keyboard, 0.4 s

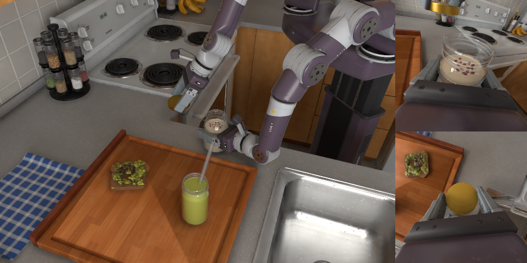R -62 626 924, -53 84 -6, -16 -3 99, 72. L 46 722 902, -69 17 70, 71 -1 70, 84. Camera 791, 0 63 77, 100 0 0

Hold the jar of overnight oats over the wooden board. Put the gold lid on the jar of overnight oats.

R> d87 s28 k2 q6 x10 L> x10
